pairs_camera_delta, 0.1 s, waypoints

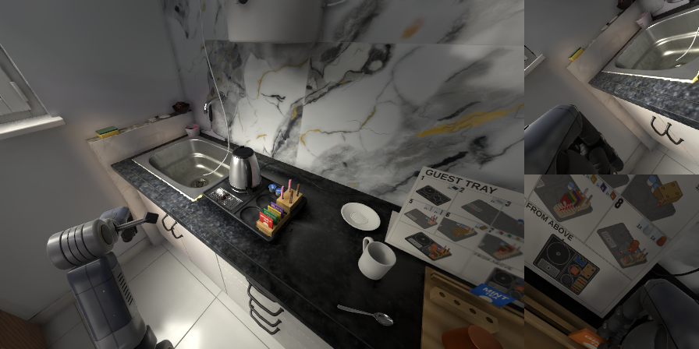R 748 351 405, -7 85 52, 60 -38 70, 1, tips 15 36 125, 23 52 126, 6 53 124, -10 40 62, -21 40 56. L -382 170 549, -12 64 76, 48 71 -52, 0, tips 21 -44 80, 17 -48 125, 6 -44 74, -10 -40 66, -22 -39 60. Base. Camera 1474, 0 -80 -61

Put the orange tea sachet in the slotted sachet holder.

R: position x=-8 y=-66 z=-42 rotation rx=+0.1 ry=+0.5 rz=+0.1 grip=-1 thumb thumb_x=+2 thumb_y=+13 thumb_z=-4 index index_x=-1 index_y=-3 index_z=-2 middle middle_x=+0 middle_y=-4 middle_z=-1 ring ring_x=+0 ring_y=+1 ring_z=-5 little little_x=+0 little_y=+1 little_z=-3 | L: position x=-1 y=+0 z=+0 rotation rx=+0.2 ry=-0.1 rz=-0.1 thumb thumb_x=+1 thumb_y=+0 thumb_z=+0 index index_x=+0 index_y=+0 index_z=+0 middle middle_x=+0 middle_y=+0 middle_z=+0 ring ring_x=+0 ring_y=+0 ring_z=+0 little little_x=+0 little_y=+0 little_z=+0 | base forward=+0 left=+0 turn_left=+0.0
